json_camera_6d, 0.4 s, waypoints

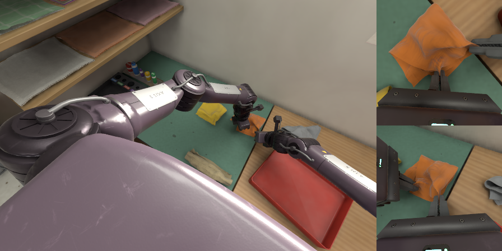R 367 42 783, 2 -12 99, 100 1 -2, 3. L 289 9 837, 25 45 86, 15 86 -50, 2. Base. Head 35 59. Camera 747, 0 -51 -86
{"right": {"position": [0.367, 0.042, 0.783], "rotation": [0.008, -0.993, -0.118, 1.000, 0.010, -0.018], "gripper": 0.003}, "left": {"position": [0.289, 0.009, 0.837], "rotation": [0.957, -0.252, -0.145, 0.151, 0.855, -0.496], "gripper": 0.002}, "base": [0.000, 0.000, 0.000], "head": [0.608, 1.037]}

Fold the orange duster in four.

{"right": {"position": [0.367, 0.042, 0.784], "rotation": [0.008, -0.993, -0.119, 1.000, 0.010, -0.018], "gripper": 0.003}, "left": {"position": [0.291, 0.012, 0.842], "rotation": [0.959, -0.248, -0.137, 0.150, 0.856, -0.495], "gripper": 0.003}, "base": [0.000, 0.000, 0.000], "head": [0.608, 1.037]}
